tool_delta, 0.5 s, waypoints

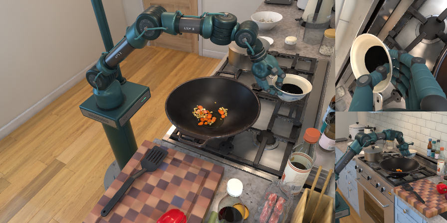R 355 600 759, 49 85 -19, -87 44 -23, 0, tips 0 -8 144, 35 2 144, 12 7 146, -12 7 147, -35 0 145. Camera 1655, -7 66 75, 99 10 0

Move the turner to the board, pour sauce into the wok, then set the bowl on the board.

R531537426511499502500t500523486i500497499m500488495r500488495l500493497
